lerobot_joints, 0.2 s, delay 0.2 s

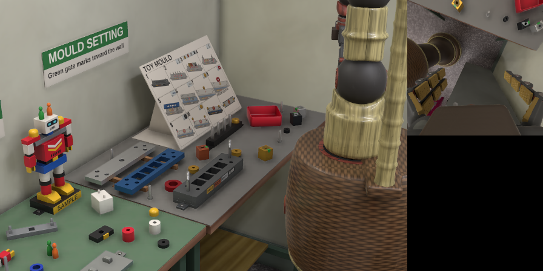R joints 89 7 30 100 0 43 -89, 44 -510 284, 0 0 -100, 0 -100 0, 132. Torso joints 412. Base. Camera 180 1610 1017, 14 -90 -42, -99 -15 0
{"j1.pos": 88.5, "j2.pos": 6.7, "j3.pos": 29.5, "j4.pos": 100.3, "j5.pos": 0.0, "j6.pos": 43.4, "j7.pos": -88.5, "grip.pos": 100, "t1.pos": 411.5, "forward.pos": 0.0, "left.pos": 0.0, "turn_left.pos": 0.0}

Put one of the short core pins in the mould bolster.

{"j1.pos": 88.4, "j2.pos": 7.2, "j3.pos": 29.4, "j4.pos": 99.8, "j5.pos": -0.1, "j6.pos": 43.7, "j7.pos": -88.4, "grip.pos": 100, "t1.pos": 411.5, "forward.pos": 3.6, "left.pos": -9.4, "turn_left.pos": 0.0}
